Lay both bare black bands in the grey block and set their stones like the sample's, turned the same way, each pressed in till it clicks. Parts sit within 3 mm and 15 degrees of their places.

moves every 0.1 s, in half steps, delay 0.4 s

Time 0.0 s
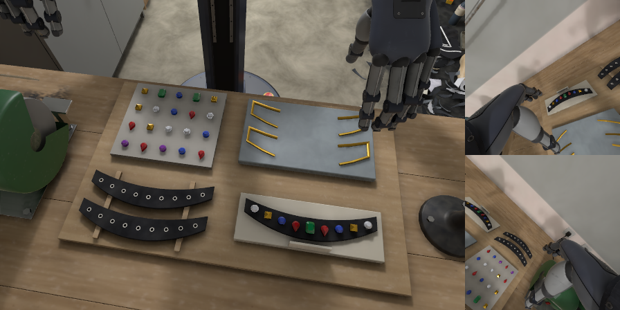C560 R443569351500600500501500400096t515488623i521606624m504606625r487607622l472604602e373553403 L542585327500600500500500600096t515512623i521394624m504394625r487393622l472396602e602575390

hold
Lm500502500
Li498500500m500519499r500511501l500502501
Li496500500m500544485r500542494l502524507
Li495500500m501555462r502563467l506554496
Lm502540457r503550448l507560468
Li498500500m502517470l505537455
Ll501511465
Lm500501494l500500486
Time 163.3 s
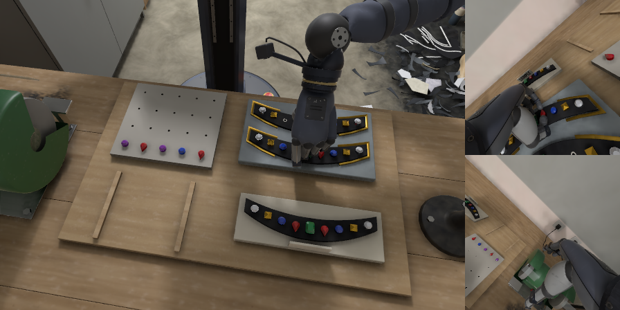C560 R418564356500600500501500400096t515488623i521606624m504606625r487607622l472604602e362559418 L530641333499600495515506599006t517468606i518439608m507455563r489458556l478458551e607590396

L502518500r500499500
L502524500i502510495
L500528500
L500526500i501510496
L500526500t501491497
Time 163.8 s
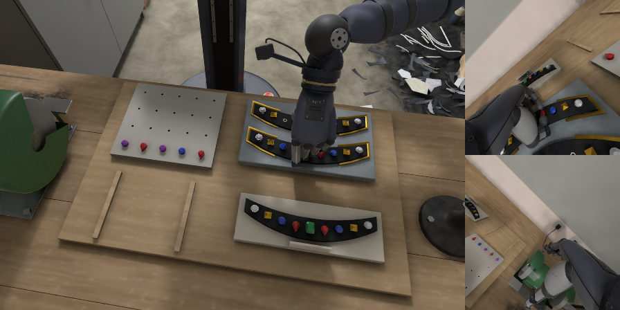C560 R418563356500600500501500400096t515488623i521606624m504606625r487607622l472604602e362559418 L530641333499600494515506599006t517468606i518438608m507455563r489457556l478458551e608590397

hold
hold
L502512500
L502502500t501493498i501508498
L500500500t500498499i500503499
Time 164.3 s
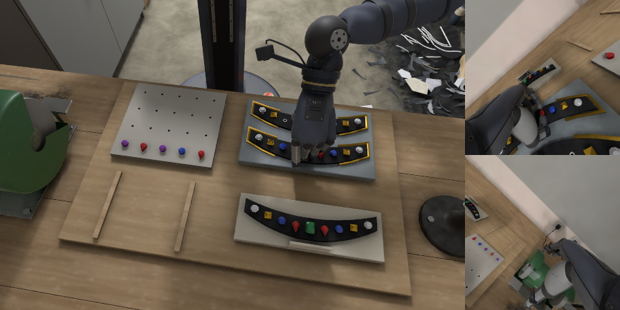C560 R418564356500600500501500400096t515488623i521606624m504606625r487607622l472604602e362560418 L530642333499600493515507599006t517468605i518438606m507455563r490457556l478458551e608591397

Lt500501499i500499499
Lt500502499i500497499
Li500497500
Lt500502500
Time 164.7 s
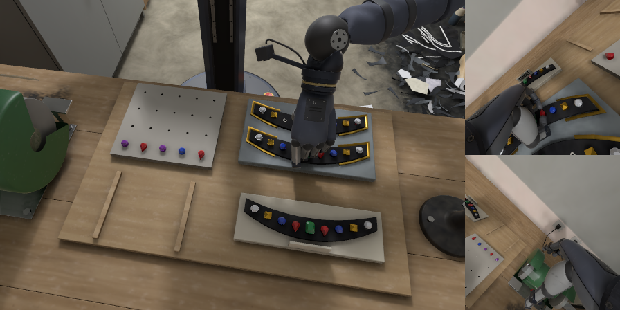C560 R418564356500600500500500400096t515488623i521606624m504606625r487607622l472604602e362560418 L530642333499600494515506599006t517468606i518439607m507455563r490457556l478458551e607590397

L500498500m500501505r500500503l500501501
L502490502t500501501i499499501m500501506r500502506l501503503
L498480502m500500507r500501504l501503504e500484498
L482468500m500500506r500502505l501501505
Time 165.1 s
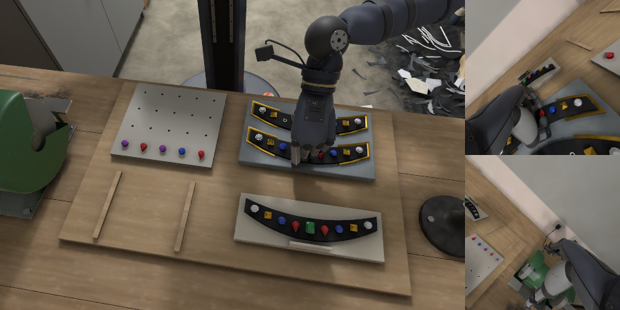C560 R418564356500600500501500400096t515488623i521606624m504606625r487607622l472604602e362559418 L530642333499600495515505599010t517471605i518436606m507455563r490457556l478458551e607590396

L460460499502500500500m500500506r500501505l501500505
L432468497t501497499i501502499m500500503r500501504
L409484498504500499500t501500500i500500501
L399492498t500497499i500502499e416494436
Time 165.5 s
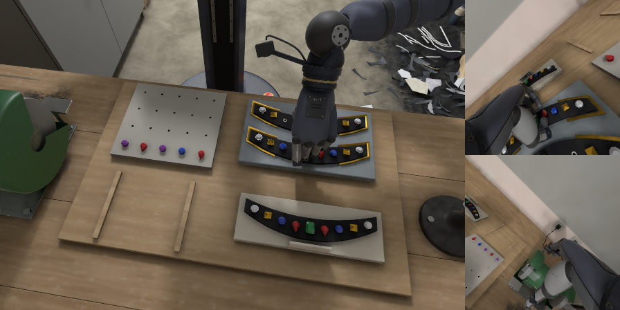C560 R418563356500600500501500400096t515488623i521606624m504606625r487607622l472604602e362559418 L529638333499600495515506599011t517471606i517435607m507456571r490459562l478461556e607588395

L397496498502500500500t500500501i500500501e415496444
L397500498502502500500e408498449
L401504499502502500500
L415508501502500498500t500501500
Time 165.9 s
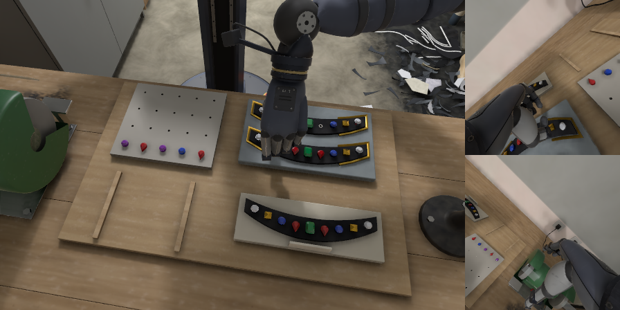C560 R418564356500600500500500400096t515488623i521606624m504606625r487607622l472604602e362560418 L510633333500600497515503599009t518470606i518435607m507456574r490459566l479461559e592586383

L434510499502500500500
L460516501
L484514502
L496510499500500500500
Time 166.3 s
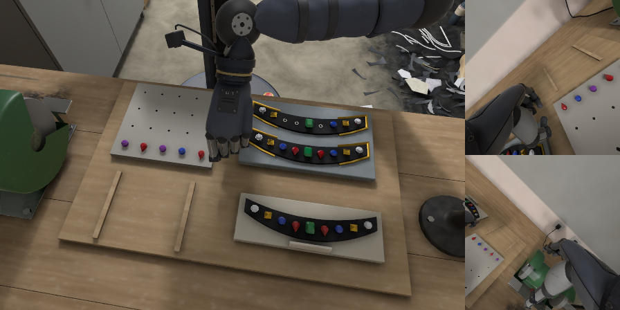C560 R418564356500600500501500400096t515488623i521606624m504606625r487607622l472604602e362560418 L489634333500600499516501599009t518470607i518435608m507456574r490459566l479461559e573587374

hold
hold
hold
hold
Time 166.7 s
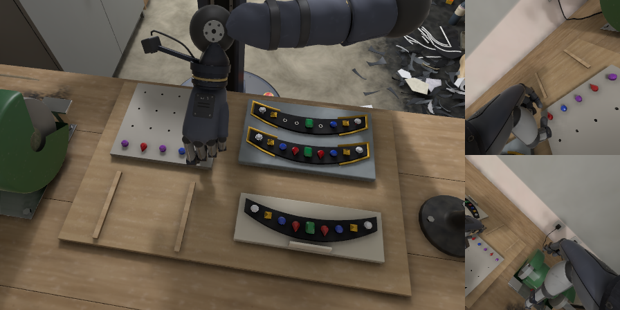C560 R418564356500600500501500400096t515488623i521606624m504606625r487607622l472604602e362560418 L483637333500600500516500599009t517471607i518435608m507456574r490459566l479461559e568589372

L500512500500498500500
L500526500500494500500
L500528500
L500522500
L502516500
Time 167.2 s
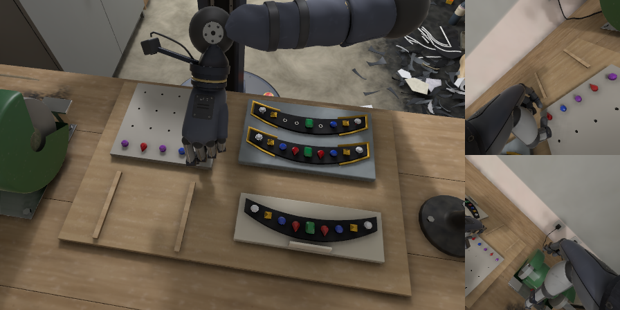C560 R418564356500600500501500400096t515488623i521606624m504606625r487607622l472604602e362560418 L483637332500600500516500599009t517471607i518435608m507456574r490459566l479461559e567589372

L502510500e500496500
Le500494500
hold
hold
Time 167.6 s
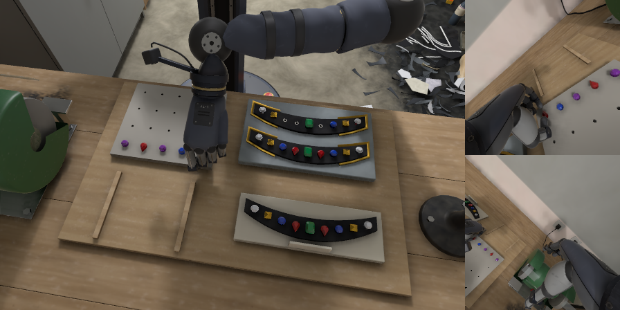C560 R418564356500600500501500400096t515488623i521606624m504606625r487607622l472604602e362560418 L483643333500600500513500599009t517471607i518435608m507456574r490459566l479461559e567592372

Lt500496500i500504500
Lt500495500i500505500
Li500505500
L500500500t500501499i500501499
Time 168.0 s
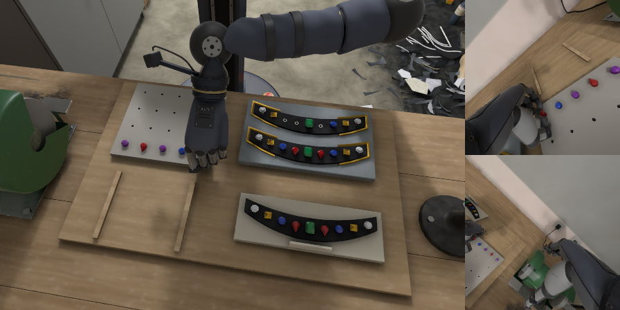C560 R418564356500600500501500400096t515488623i521606624m504606625r487607622l472604602e362560418 L483644333500600500513500599009t517471607i518435608m507456574r490459566l479461559e567592372

Lt501498498i501503498m500500499r500500499l500500499
Li501504497m500500497r500500497l500500498
L500498500t501496498l501500497
L500490500t500495498i500505498m500500497r500500497
L504476501t499497499i500503499m500500497r500500497l501499498
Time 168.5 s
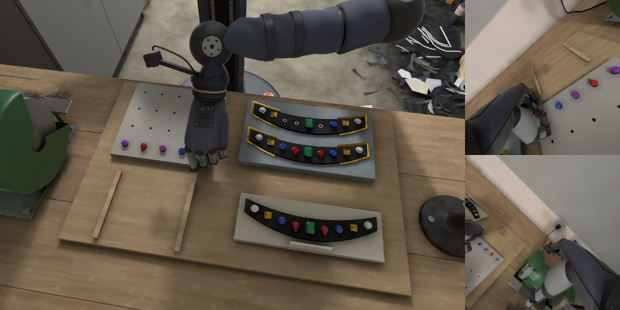C560 R418564356500600500501500400096t515488623i521606624m504606625r487607622l472604602e362560418 L483643332500600500513500599006t517469607i518438608m507456574r490459566l479461559e567591372

L518460504m500500497l500499498
L539454511m500500497r500499498
L568464517500502500500t501497499m500500499
L595480525502502500500e590482534
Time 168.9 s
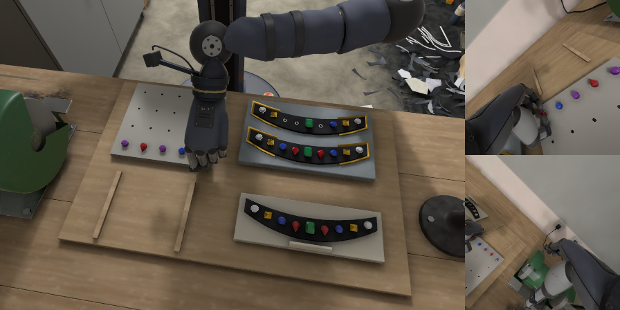C560 R418564356500600500501500400096t515488623i521606624m504606625r487607622l472604602e362560418 L483643332500600500513500599006t518469606i518439608m507456571r490460563l479461556e567591372

L607492527t501497498
L607498527502502500500t500496498i501504498m500500499r500499499l500499499
L605500528i501505498m500499498r500499498l500499498
L607500529t500498499i501503499e591494575
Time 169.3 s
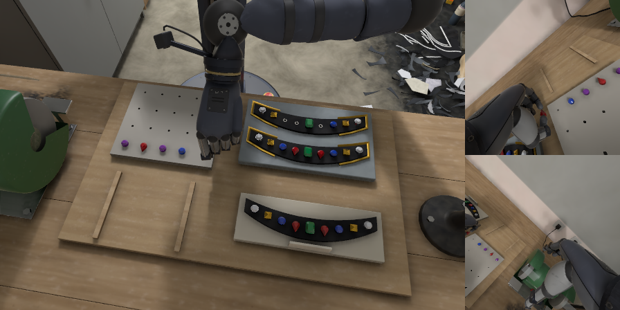C560 R418564356500600500501500400096t515488623i521606624m504606625r487607622l472604602e362560418 L495634335500600500514500599006t517469607i518439608m507456567r490459560l479460554e582586377

L607500527l501500500e589490585
L603502526502502500500m500501501r500500501e581490590
L590506524l500501501
L572508518
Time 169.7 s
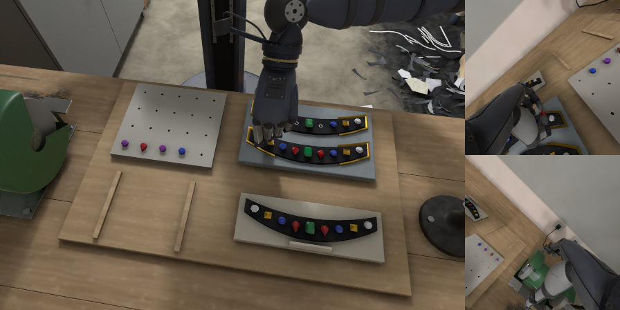C560 R418564356500600500501500400096t515488623i521606624m504606625r487607622l472604602e362560418 L519633342500600500515500599006t518468607i518439608m507456566r490458559l478459553e603586392

L547512510500502498500
L524514505
L510510503
hold
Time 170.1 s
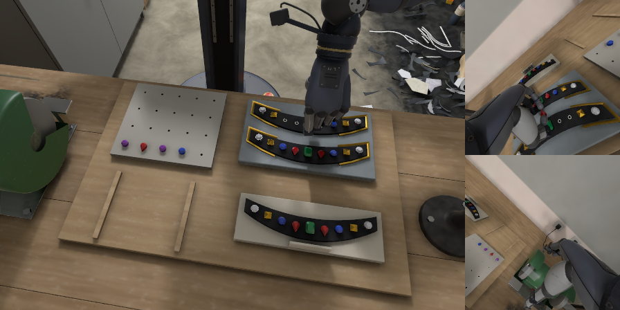C560 R418564356500600500501500400096t515488623i521606624m504606625r487607622l472604602e362560418 L540634347499600501516499599006t518468607i518439608m507456566r490458559l479460553e618585410

L500500500
hold
hold
hold
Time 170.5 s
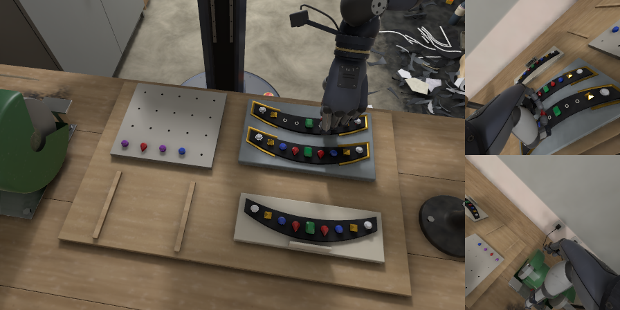C560 R418564356500600500501500400096t515488623i521606624m504606625r487607622l472604602e362560418 L545636348500600501517499599006t518468607i518439608m507456566r490458559l478460554e620585413

hold
L500510500
L500520500
L500520502
L500514500
L500512500
L500510500
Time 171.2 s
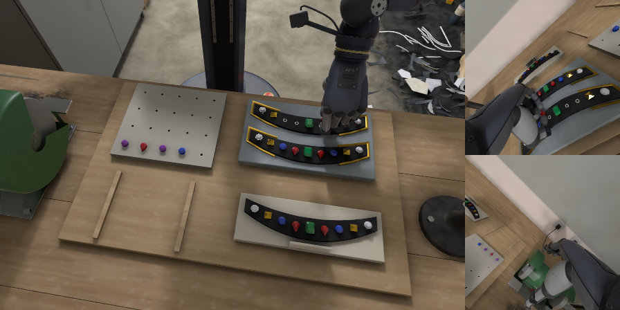C560 R418564356500600500501500400096t515488623i521606624m504606625r487607622l472604602e362560418 L545638348500600501516499599006t518468607i518439608m507456566r490458559l478460554e620586413

L500506500
Lt500497499m500500501
Li500504498
Lt500496498m500499499r500500499l501499499
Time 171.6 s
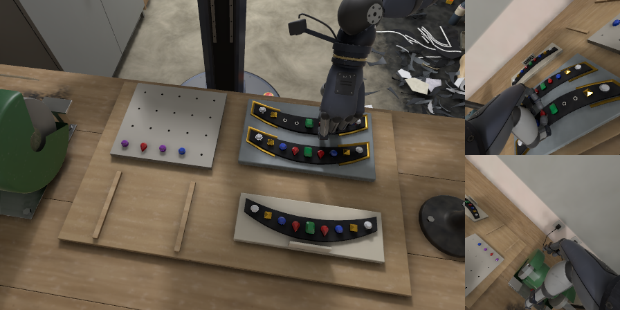C560 R418564356500600500501500400096t515488623i521606624m504606625r487607622l472604602e362560418 L545641348500600501517499599006t518468607i518439608m507456566r490458559l478460554e620587413

L500504500t501494497i501506497m500499498r500500498
L500510500t501491496i502509496m500499497
L500518500r500499498l500499499
L500522500502500500500m500500498l500499499
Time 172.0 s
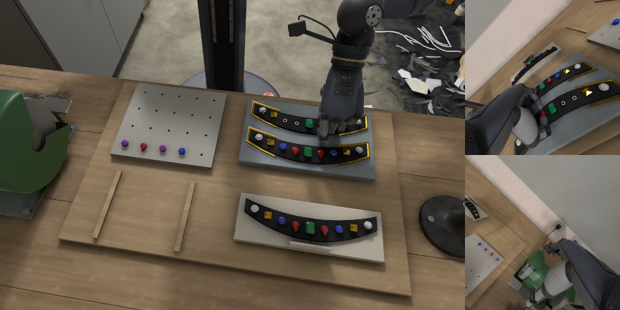C560 R418564356500600500501500400096t515488623i521606624m504606625r487607622l472604602e362560418 L545641348500600501517499599006t518468606i518439608m507456567r490458559l478460553e620587413

L500526500
L500526500i501510496l500500499
hold
hold
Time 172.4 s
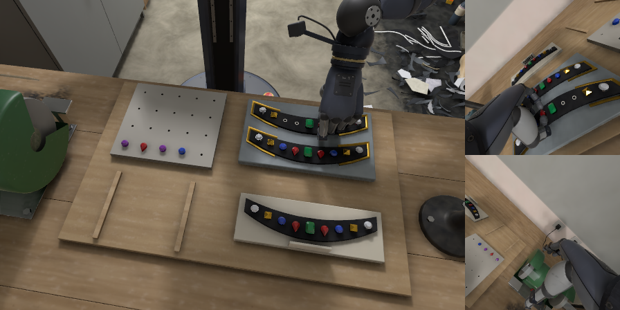C560 R418563356500600500501500400096t515488623i521606624m504606625r487607622l472604602e362560418 L545642348500600500517500599006t518468606i519438608m507455564r490457557l479458552e620588413

hold
L502512500
L502506500
L500504500
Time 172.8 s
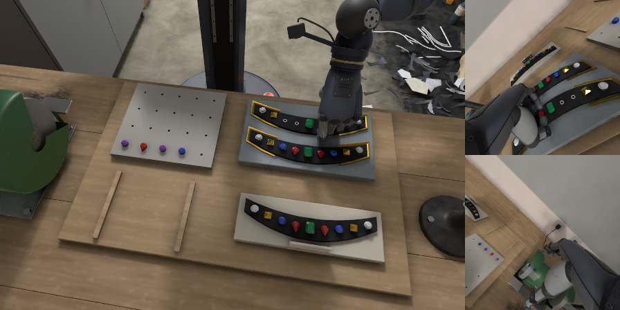C560 R418564356500600500501500400096t515488623i521606624m504606625r487607622l472604602e362560418 L545643348500600500517500599006t517469606i518438607m507455563r490457557l478458551e620588413

L500500500t501493497i501507497r500500499
Lt500497499i500502499r500500499
Lt500501500i500499500r500500501
Lt500502500i500498500r500500501
Lt500504501i500496500
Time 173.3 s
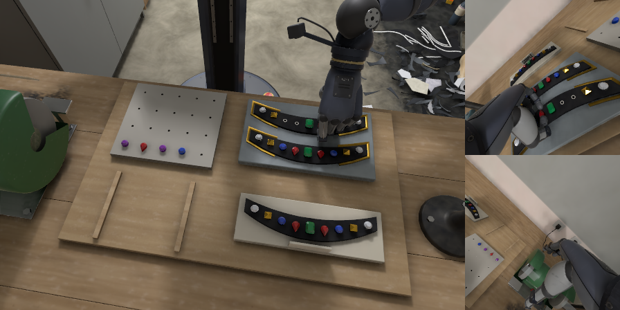C560 R418564356500600500501500400096t515488623i521606624m504606625r487607622l472604602e362560418 L545642348500600501517499599006t517469607i518439608m507455563r490457556l478458551e619588413

Lt500505500i500495500
Li499495500m500501505r500502503l500502504
Li499495500m500500506r500502504l500501503
L500498500m500500506r500503504l501502506
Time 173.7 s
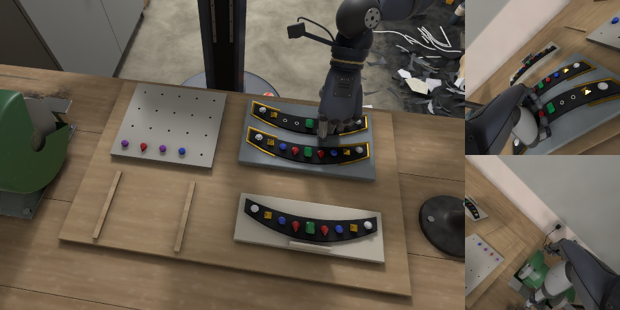C560 R418564356500600500501500400096t515488623i521606624m504606625r487607622l472604602e362560418 L545642348500600501517499599009t517471607i518437607m507455563r490457557l478458551e619588413

L500490500m499500506r500502503
L498478500i500501500r500501503l500500503
L482466496m500500503l500500502
L461458493t500496500i500503500m500500502r500499503l500500502
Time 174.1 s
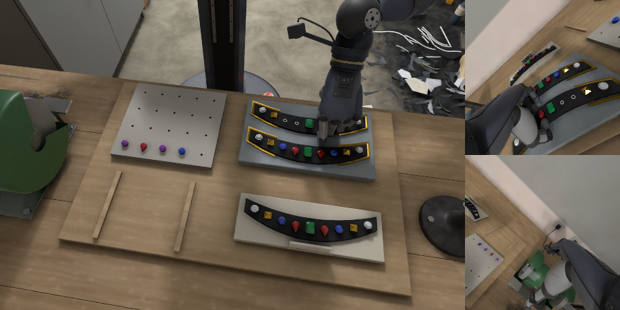C560 R418564356500600500501500400096t515488623i521606624m504606625r487607622l472604602e362560418 L545642348500600501517499599016t517474606i517431607m507456569r490460561l478460555e619588413

L431468487t500495500i500504501e462486436
L408482481i500504501
L398492478i500505500
L396498480t500499500
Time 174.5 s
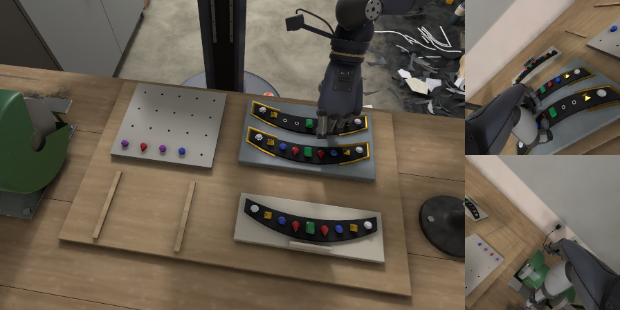C560 R418564356500600500501500400096t515488623i521606624m504606625r487607622l472604602e362560418 L541635348500600501517499599014t517474606i517432607m506456574r491460564l479461559e617586409

L396500482t500499500i500503500
L396500482498498500500t500502499i500502499e406502431
L396500480t500498498i501505498m500500498r499500499l500500499e407500441
L396500480498500502500t500500499i500502499m501500500r499500500l501500500e404498449
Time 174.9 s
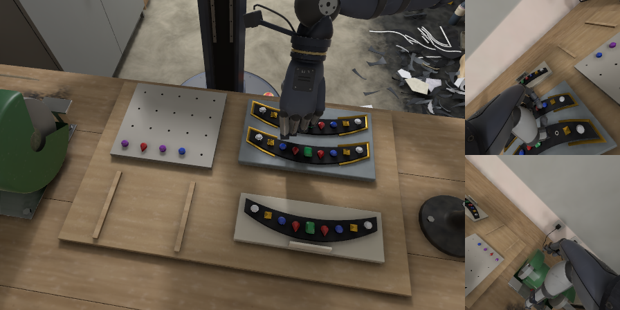C560 R418564356500600500501500400096t515488623i521606624m504606625r487607622l472604602e362560418 L519633343500600502517498599007t517469606i518437608m506456574r491460566l479461559e602586390

L396500482t501496499i501504498m500500499r500500499l500500499
L400500480t500499501i499498501m500500501r500500501l500500501
L414504482
L433512489
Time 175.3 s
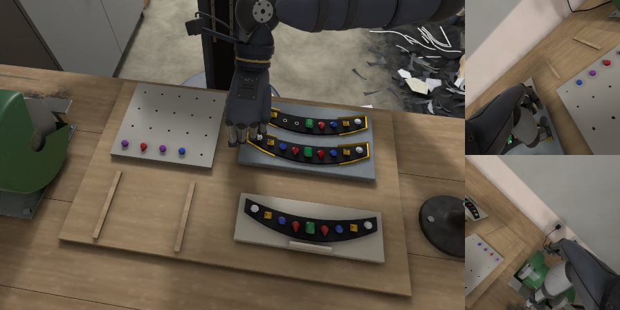C560 R418564356500600500501500400096t515488623i521606624m504606625r487607622l472604602e362560418 L496633339500600501516499599005t517468605i518441607m506456573r490460565l479461559e580586376

L458516494
L482516498
L494510497
hold
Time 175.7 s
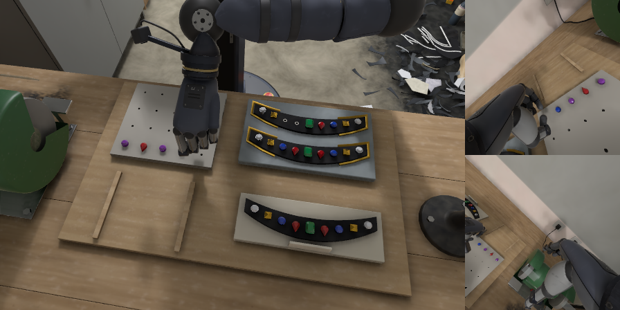C560 R418564356500600500501500400096t515488623i521606624m504606625r487607622l472604602e362560417 L478634335500600501516499599004t518467606i518439608m506457574r490460566l478461560e565587371

hold
hold
hold
L502514502
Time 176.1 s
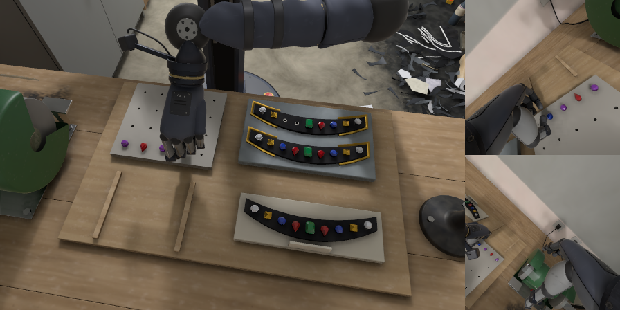C560 R418564356500600500501500400096t515488623i521606624m504606625r487607622l472604602e362560417 L474637334500600500516500599004t517467606i518439608m506456574r490460566l478461560e559589370

L501528504498500500500
L502530502
L502522500
L502516500
L500510500
L500504500
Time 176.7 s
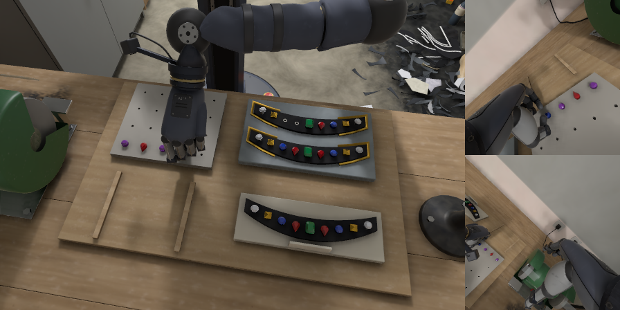C560 R418564356500600500501500400096t515488623i521606624m504606625r487607622l472604602e362560417 L474641335500600500516500599004t517467606i518439608m506456574r490460566l478461560e559592371

hold
Lt500496500i500504500
L500500500t500495500i501505500
Li501505500
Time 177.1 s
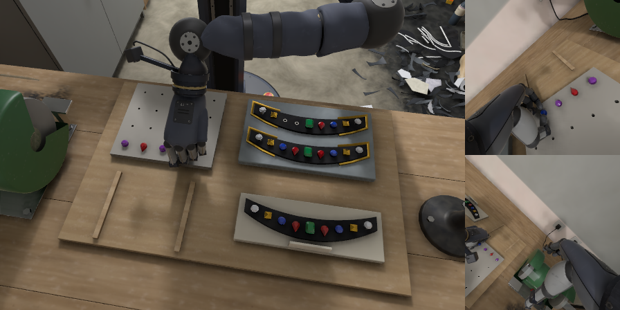C560 R418564356500600500501500400096t515488623i521606624m504606625r487607622l472604602e362560417 L474644335500600500516500599004t517467606i518439608m506456574r490460566l478461560e559593371

Lt500500499i500501499
Lt501498498i501503497m500500498r500500498l501500498
Lm500500497r500500497
L500498500t501496498i501504498m500500497r500500497l501500497
L500490500t500496499m500500497r500500497
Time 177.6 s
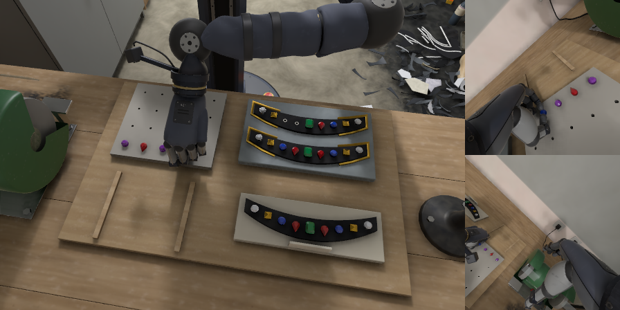C560 R418564356500600500501500400096t515488623i521606624m504606625r487607622l472604602e362560417 L474644335500600499516501599001t517466607i518441609m506457574r490460566l478461560e559593371

L502480502m500500497l500500498
L513464506t500496498m500500497r500499497l500500498
L529454510t500495498i500505498m500500497l500500498
L556462518e553476509
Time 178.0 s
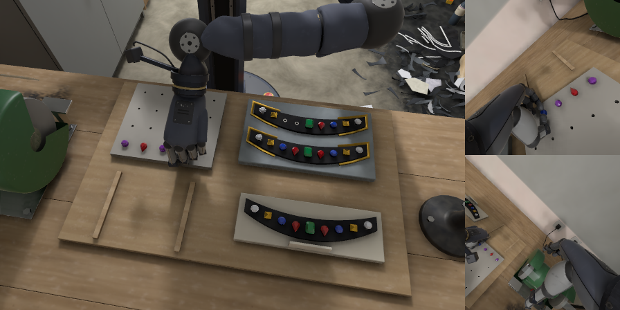C560 R418564356500600500501500400096t515488623i521606624m504606625r487607622l472604602e362560417 L474643335500600500516500599001t518466606i519441607m506456571r490460563l479461557e559593371

L581476527502500498500t501494497i501506497m500500497r500499497l501499498e580482519
L592490533e591492529
L596496533m500499497l500499498e596498537
L596500533e593496543
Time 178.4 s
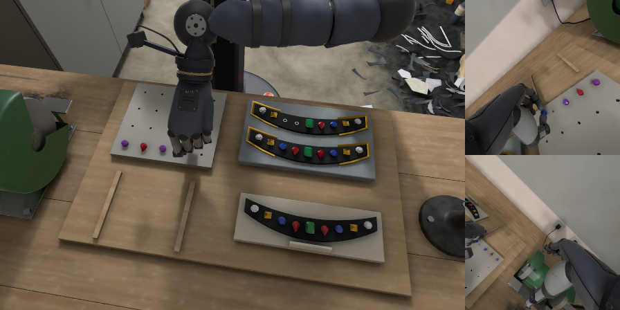C560 R418564356500600500501500400096t515488623i521606624m504606625r487607622l472604602e362560417 L481635337500600499516501599001t517465606i518441608m507456567r490459560l479461555e566588372

L594502533r500499498l500499498
L594500533
L593500531
L579506527
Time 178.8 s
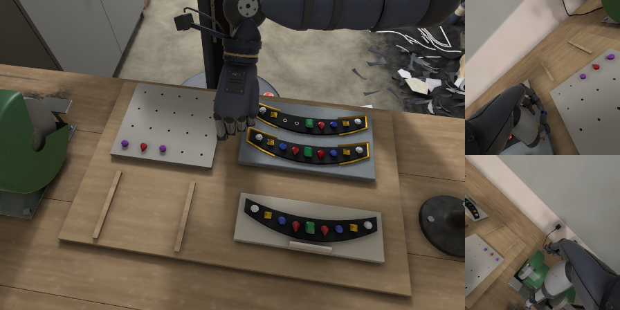C560 R418564356500600500501500400096t515488623i521606624m504606625r487607622l472604602e362560417 L502633345500600500516500599002t518465606i519441608m506455563r490459557l479459552e587587380

L562510522e553498554
L539512513e535498537
L520512505e516500518
L506508501
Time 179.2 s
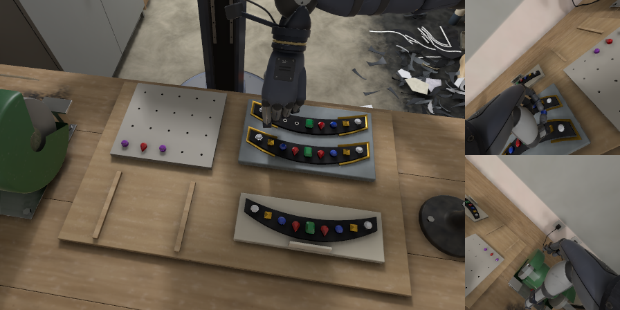C560 R418564356500600500501500400096t515488623i521606624m504606625r487607622l472604602e362561417 L520633351500600500516500599002t518465606i519441608m506455563r490458556l478458551e602587390

L502504500502500500500
hold
hold
hold
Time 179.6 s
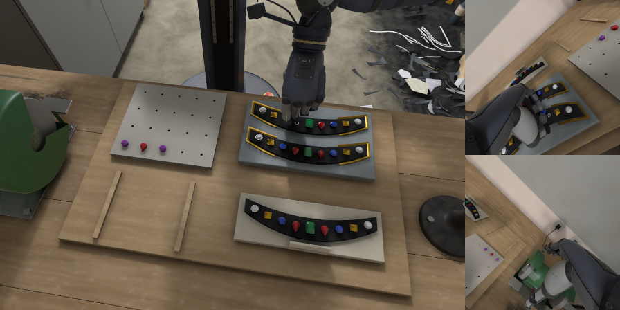C560 R418564356500600500501500400096t515488623i521606624m504606625r487607622l472604602e362560418 L527636353500600500516500599002t518465606i519441608m506455563r490458556l479458551e610587399

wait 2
L498508500500502500500
L498518498
L500518498
L500514500
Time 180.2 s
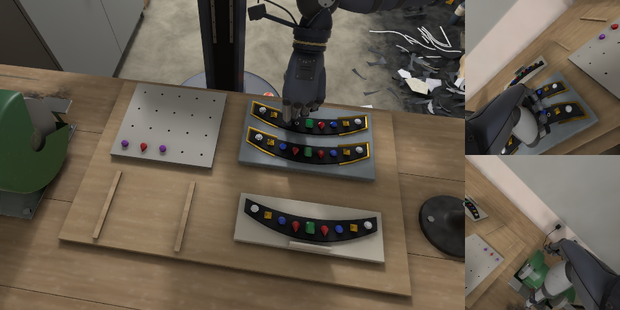C560 R418564356500600500501500400096t515488623i521606624m504606625r487607622l472604602e362560417 L527636353500600501516499599002t518465606i519441608m506455563r490458556l479458551e610588399

L500512500
L500510500
hold
hold
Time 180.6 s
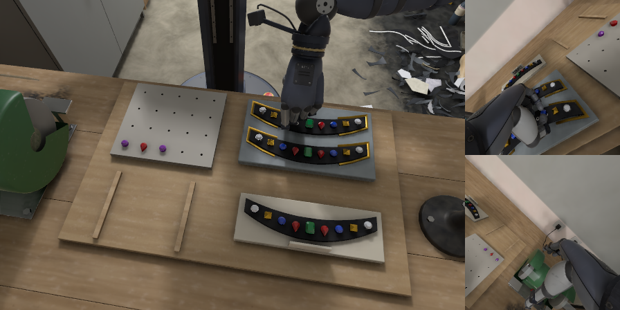C560 R418564356500600500501500400096t515488623i521606624m504606625r487607622l472604602e362560417 L527640353500600501517499599002t518465606i519441608m506455563r490458556l479458551e610589399

L500510500r499499500
L500516500i500505498
L500522500t501492497i501506498
L500524500t501491497i501507498
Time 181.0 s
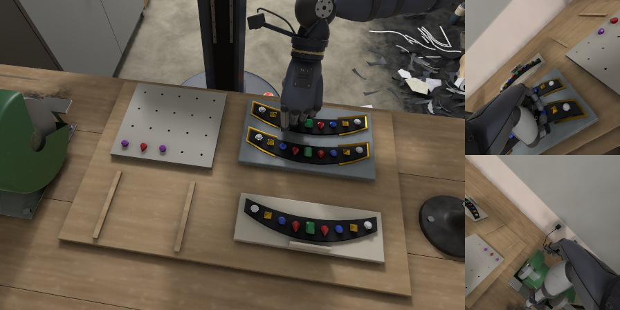C560 R418564356500600500501500400096t515488623i521606624m504606625r487607622l472604602e362560417 L527641353500600501517499599002t518465606i519442608m506455563r490458556l479458551e610590399

L500522500t501490497i502509496
L500520498502500498500t501489496i502511495
Lt501488496i502512494
hold
